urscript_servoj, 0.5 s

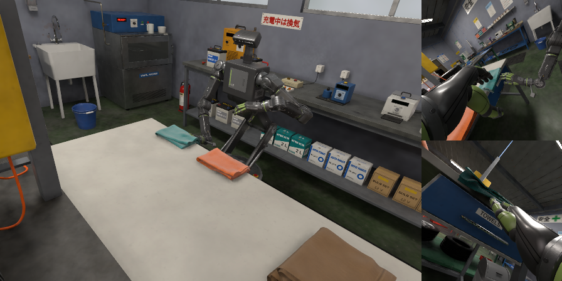R joints 32 1 -80 47 -86 -71 133, 575 8 689, 94 2 -35, 35 0 94, 13, tips 59 101 76, 25 121 112, 4 138 114, -17 137 105, -41 118 90. L joints -6 64 24 115 117 -68 -39, 382 292 956, 17 -45 -88, -51 72 -47, 80, tips 15 1 124, 21 -93 125, 4 -94 125, -13 -95 122, -28 -96 107. Torso joints 336. Base. Camera 1558 1140 1549, -65 -60 -47, -71 70 8
servoj([0.5587, 0.0235, -1.3965, 0.8263, -1.5024, -1.2432, 2.3182]) # right
rq_move(219) # right
set_thumb([0.059, 0.101, 0.076]) # right
set_index([0.025, 0.121, 0.112]) # right
set_middle([0.004, 0.138, 0.114]) # right
set_ring([-0.017, 0.137, 0.105]) # right
set_little([-0.041, 0.118, 0.090]) # right
servoj([-0.1069, 1.1095, 0.4187, 2.0116, 2.0442, -1.1804, -0.6780]) # left
rq_move(43) # left
set_thumb([0.015, 0.001, 0.124]) # left
set_index([0.021, -0.093, 0.125]) # left
set_middle([0.004, -0.094, 0.125]) # left
set_ring([-0.013, -0.095, 0.122]) # left
set_little([-0.028, -0.096, 0.107]) # left
set_torso([0.336])
set_base([0.000, 0.000, 0.0000])

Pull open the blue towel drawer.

rq_move(255) # right
set_thumb([0.065, 0.096, 0.079]) # right
set_index([0.023, 0.081, 0.106]) # right
set_middle([0.004, 0.085, 0.112]) # right
set_ring([-0.013, 0.079, 0.106]) # right
set_little([-0.032, 0.070, 0.093]) # right
rq_move(44) # left
set_middle([0.004, -0.095, 0.125]) # left
set_base([0.000, 0.000, 0.0002])
